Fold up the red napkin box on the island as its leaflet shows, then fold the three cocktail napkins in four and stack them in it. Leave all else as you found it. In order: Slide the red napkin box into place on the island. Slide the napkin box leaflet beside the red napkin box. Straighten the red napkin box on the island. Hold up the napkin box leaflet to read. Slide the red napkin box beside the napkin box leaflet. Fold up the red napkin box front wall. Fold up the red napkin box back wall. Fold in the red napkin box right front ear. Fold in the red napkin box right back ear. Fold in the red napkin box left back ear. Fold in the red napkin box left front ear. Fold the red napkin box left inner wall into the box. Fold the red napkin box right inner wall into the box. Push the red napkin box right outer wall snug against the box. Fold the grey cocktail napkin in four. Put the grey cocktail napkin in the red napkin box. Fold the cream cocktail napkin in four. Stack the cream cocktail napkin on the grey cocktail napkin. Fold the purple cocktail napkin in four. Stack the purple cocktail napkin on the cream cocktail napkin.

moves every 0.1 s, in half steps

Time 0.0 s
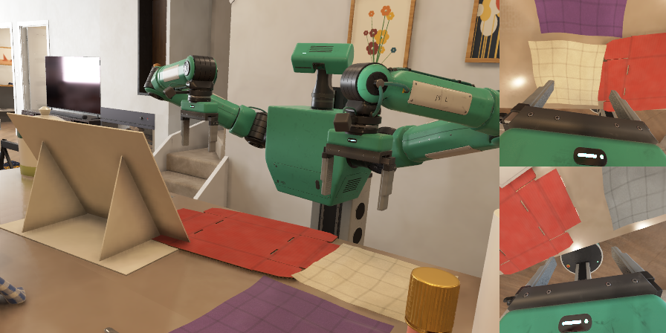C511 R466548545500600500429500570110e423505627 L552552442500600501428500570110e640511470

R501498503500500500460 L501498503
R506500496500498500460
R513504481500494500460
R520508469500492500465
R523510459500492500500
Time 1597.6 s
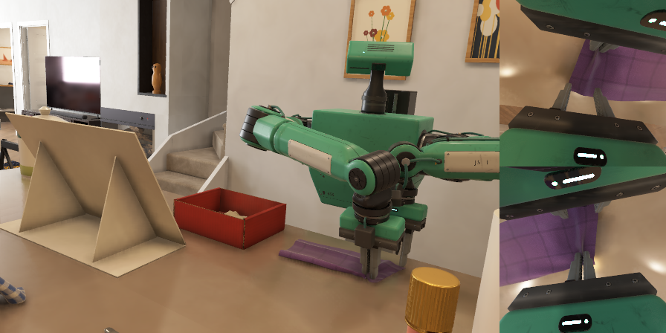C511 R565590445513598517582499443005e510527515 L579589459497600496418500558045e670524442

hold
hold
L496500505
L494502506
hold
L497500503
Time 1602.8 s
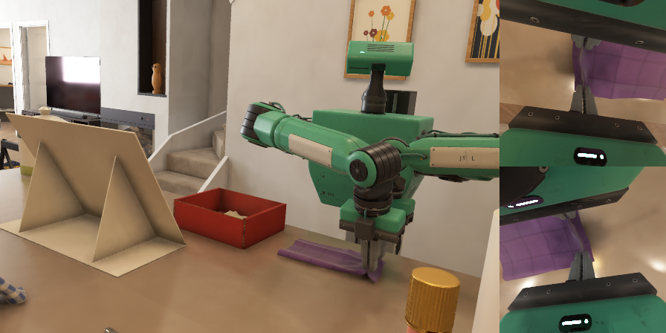C511 R564585445512598518581500442003e510524515 L574586463497600496418500557003e664523441

R494466504 L497470503
R492468504 L497470503
R494470506 L494470504
R494472506 L495474507
R494476506 L496480505
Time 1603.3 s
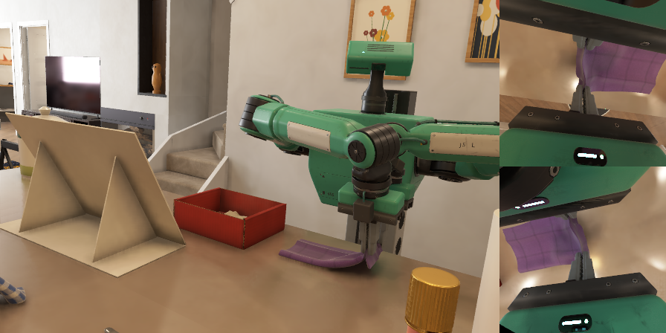C511 R563577446512598518581500442003e509520517 L573579463497600497418500557003e663520441

R494482504 L497482503
R497490503
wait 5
L501498504
hold
hold
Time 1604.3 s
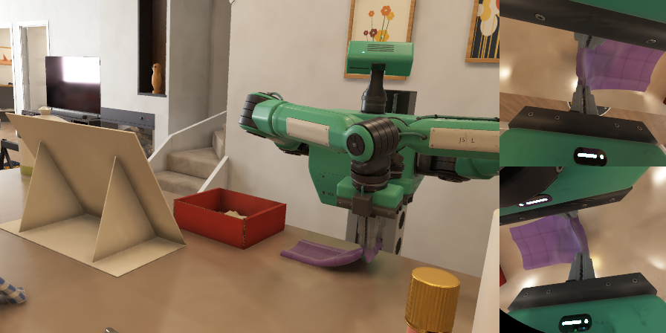C511 R562575446512598518581500442003e509519517 L572577463497600497418500557003e663519442

L499498504
hold
R497494503 L499494504
R494484506498498499500 L496486505
R491476507 L494480506
R489472507 L491474507e490482503
R488470509 L490472509
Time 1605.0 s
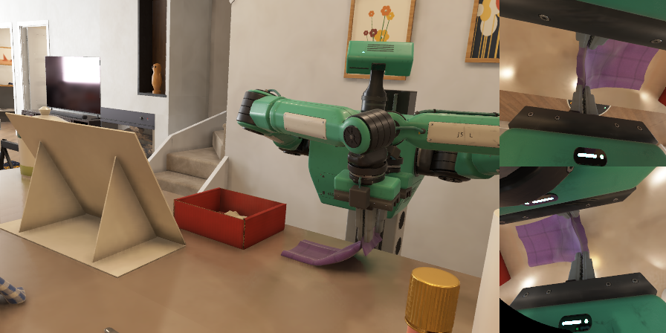C511 R560571446513598517582500443003e507517518 L571573464497600497418500557003e662517442

R488466510 L490468509
R486462510 L488464510
R483460511 L485462512
R481458512 L483462513
R478458513 L480460514
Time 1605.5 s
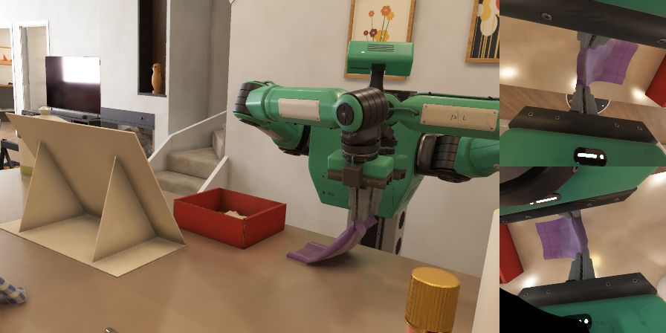C511 R556561449512598517582500443003e504512521 L567564466497600497418500557003e658512443

R476458515 L478460515
R472458518 L475458517
R472458520 L474458520
R469458523 L471460522
R467460522 L471462522e462472510
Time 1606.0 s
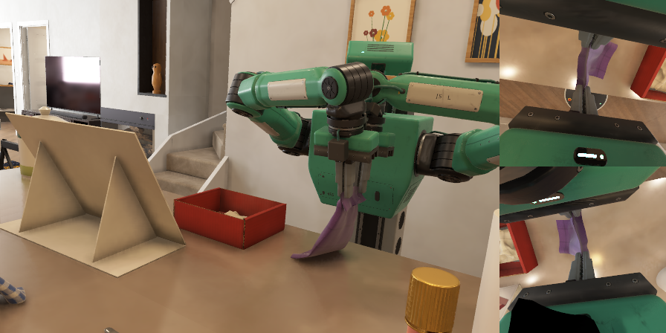C511 R549551453512598517582500443003e499506525 L561553469497600497418500558003e650506444

R464462523 L469462523
R465464526 L466466524
R463466525 L465468526
R462468524 L465470526
R461472526 L463472527
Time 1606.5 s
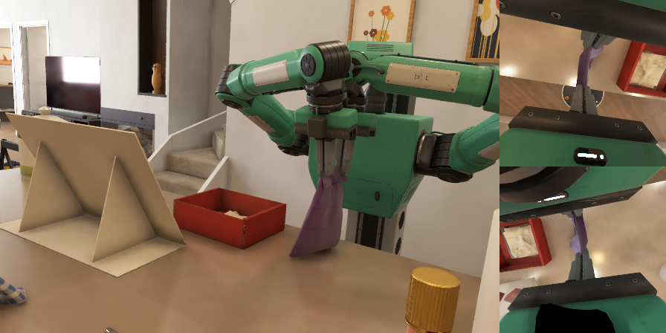C511 R540542458512598517582500443003e492502532 L552544475497600497418500558003e640499447

R461474526 L462476529
R463478527 L464480530
R463480527 L465482528
R463482527 L465484526
R466486524 L468486525e465484515
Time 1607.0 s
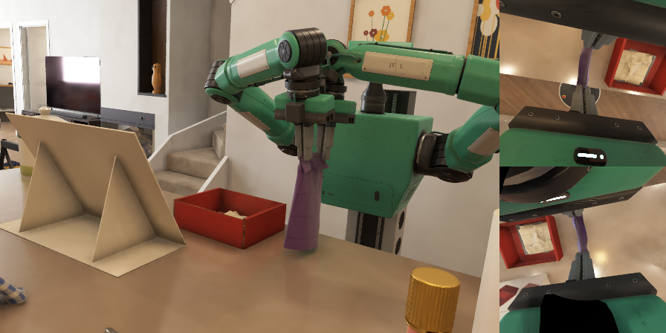C511 R530536465512598517582500443003e484499538 L542539481497600497418500557003e629495450

R467488522 L470488523e465486515
R471488522 L473488522
R474490520 L476492521
R477492517e488494515 L479492518
R480492514e493488514 L482494515
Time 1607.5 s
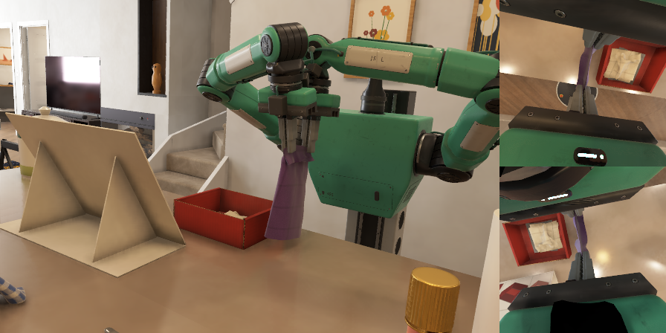C511 R522534470513598517582500443003e479498544 L534536486497600497418500557003e621492454

R488494510500500500500e497490509 L489496513
R494496506
L501498503
hold
hold
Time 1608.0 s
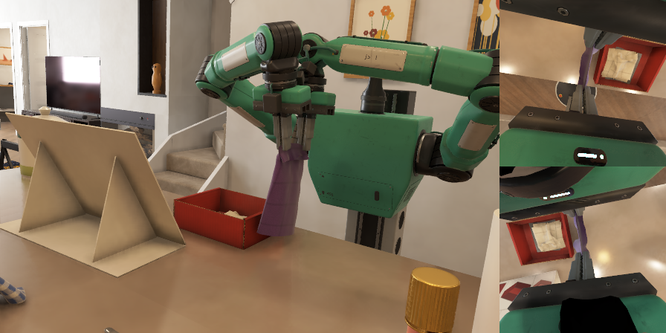C511 R520533471513598518582500443003e478496546 L532536487497600497418500558003e619492454

hold
hold
hold
hold
R501500503 L496500505499500497500
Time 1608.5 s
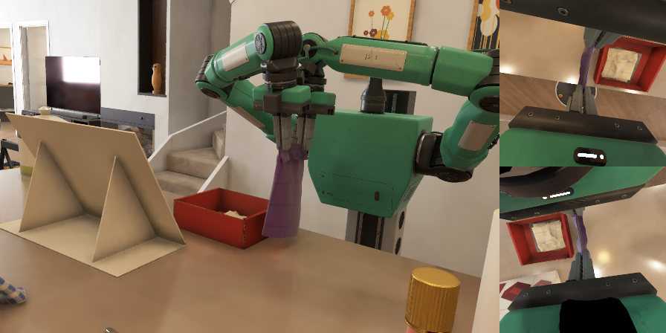C511 R520533471513598518582500443003e478496546 L532536487497600497418500558003e619492454

R498500506 L491500507
R495500509 L488500510
R492500510 L487500512
R492500510 L485502512
R490500511 L485502514
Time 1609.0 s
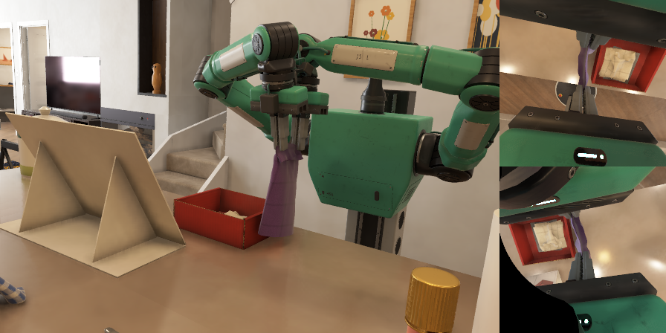C511 R518534473513598518582500443003e476497548 L529536490498600496418501558003e614491456

R487500512 L485502514
R486502514 L484502515
R486502514 L483504517
R484502515 L483504517
R481504517 L484504515
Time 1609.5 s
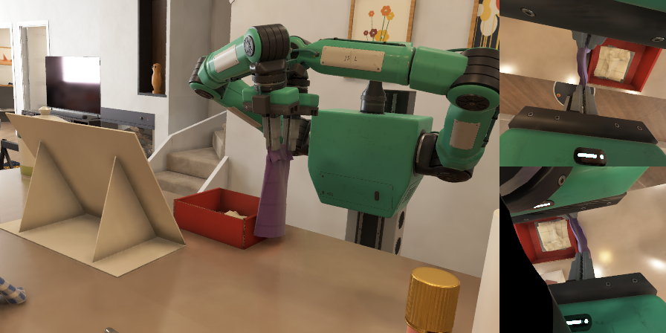C511 R514534476513598517582500443003e473497551 L524537493498600496418501558003e609491458

R481506519 L483504517
R481506519 L483506517
R481504519 L483506519e479500512
R481506519 L483506517e479500512
R481506519 L483506517e480502510
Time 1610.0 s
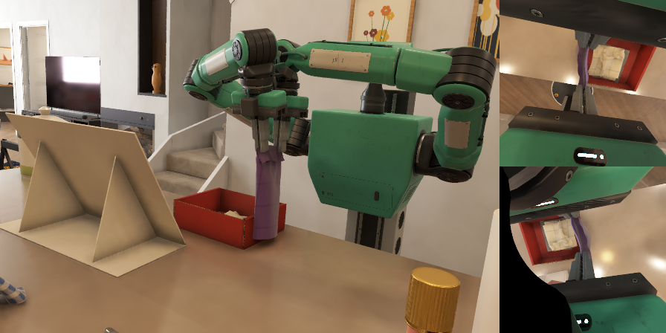C511 R508536481513598517582500443003e468499556 L519539498498600496418501557003e604491461

R479508518 L481510519
R476510519 L481510519
R476510519 L481510519
R478510520 L481510517
R479510518 L481512517
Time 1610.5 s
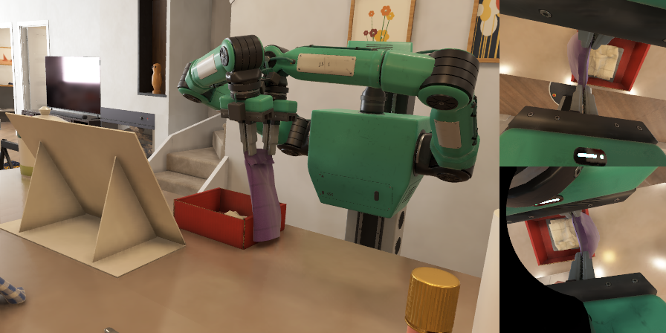C511 R502539485513598517582500443003e463501562 L513542502499600496418501558003e597492464

R479510518 L481512517
R479510518 L481512517
R479512518 L481512517
R479512518 L481512517
R479512518 L481512517
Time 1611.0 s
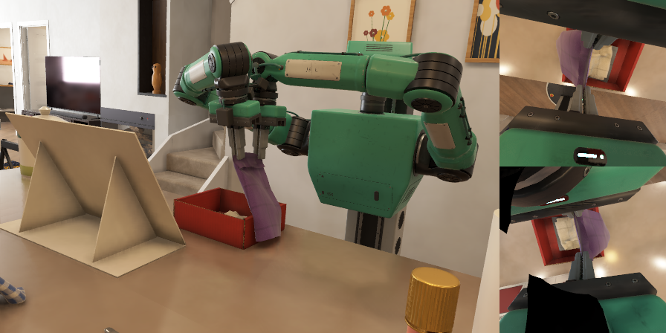C511 R495543490513598517582499443003e459504567 L507546506499600496418501557003e591494467

R479512518 L481512517
R479512516e490504516 L482512515e480504514
R479512516 L484512515
R481510517 L484510515
R481512517 L484510515
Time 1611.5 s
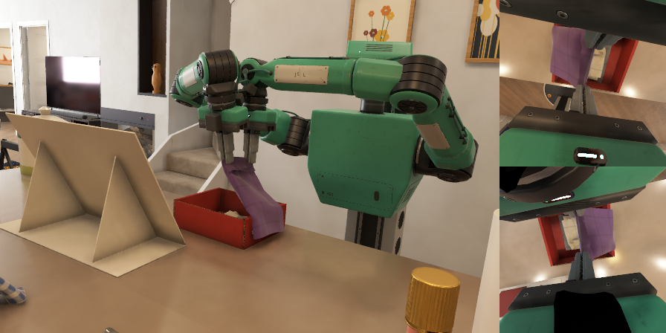C511 R489547494513598517582499443003e455505573 L502549510499600496418501558003e585495471

R480512514 L483510513
R482510515 L485512514
R485508514 L485510514
R485508514 L486508514
R485508514 L486508514
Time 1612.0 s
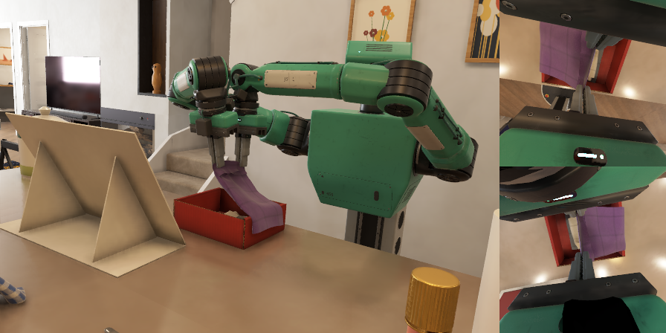C511 R484550498513598518582499443003e453508577 L496553514499600496418501558003e580498474

R485508512 L487508512
R487508512 L490508511
R488506510 L490506511
R490504511 L490506511
R490504509 L492506510
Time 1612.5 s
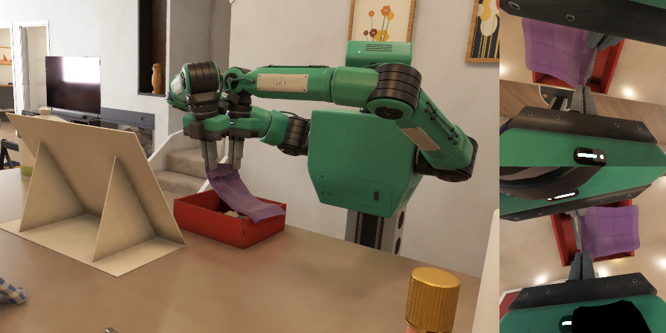C511 R480552501513598518582499443003e451510581 L492555516498600496418501557003e576499477

R490506509 L493506508
R493504508 L494504506
R494502506 L495504507
hold
hold
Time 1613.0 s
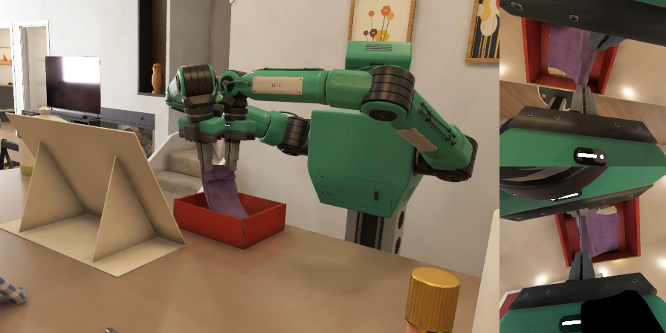C511 R477554503513598518582499443003e450511583 L490556518498600496418501558003e574501479

hold
R502502501501500503500 L501500503501500503500
R501506504 L499504504
R499510504 L499508504
R496510505 L498510506
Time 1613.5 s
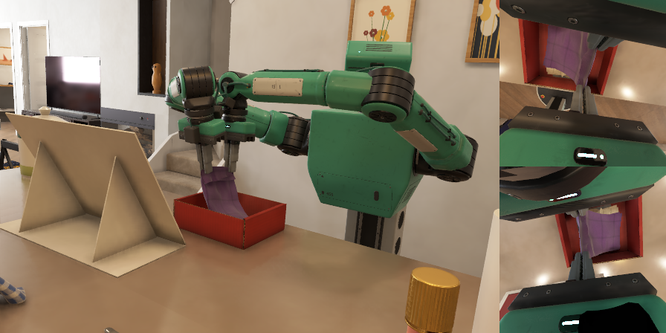C511 R477555503512598518582501443003e450511583 L490558518498600497418500558003e574501478

R498510506 L496510505e494504506
R499510504 L498512506
R499512504 L499512504
R499514502 L499514502
R500516500 L499516502
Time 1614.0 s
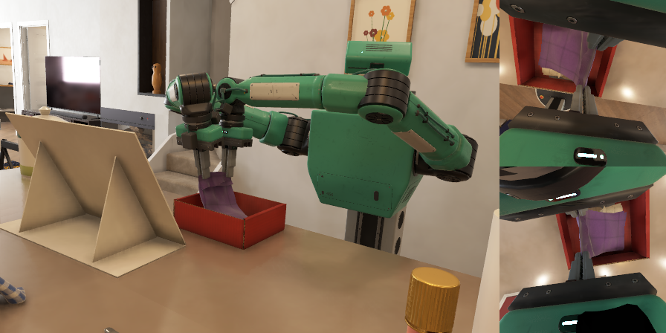C511 R475559504512598518582500443003e449513584 L488561519498600496418500558003e572503479

R502516501 L501516503
R504516499 L504516501
R508518496 L507516498
R511516493 L510516495
R513514492 L512514491
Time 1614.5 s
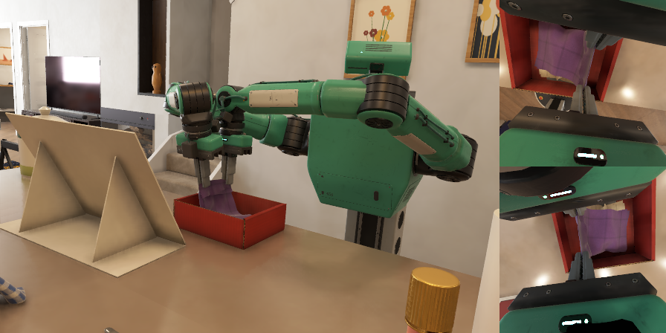C511 R476564503512598518582501443003e448516584 L488566519497600496418500558003e572505478

R516514491 L514512490
R517512489 L516510491
R517510487e506498483 L517508489
R517508487 L517506487
R519508488 L519506488e514500486
